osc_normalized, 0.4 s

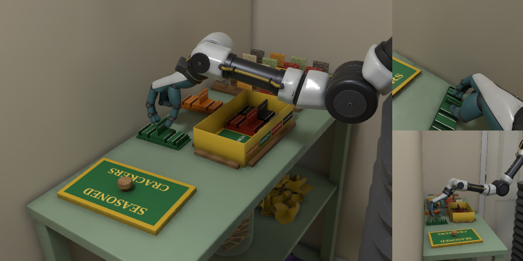R 634 -250 54, 13 22 -97, 97 -21 9, 22, tips 15 28 124, 23 65 125, 6 66 125, -10 40 66, -22 40 59. Base. Camera 186 629 589, 33 -80 -50, -93 -35 -5

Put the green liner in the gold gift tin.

[0.003, 0.000, -0.024, 0.000, 0.000, 0.000, 0.81, 0.001, 0.032, 0.000, 0.000, -0.043, 0.001, 0.000, -0.032, 0.000, 0.000, 0.000, 0.000, 0.000, 0.000, 0.000, 0.000, 0.000, 0.000]
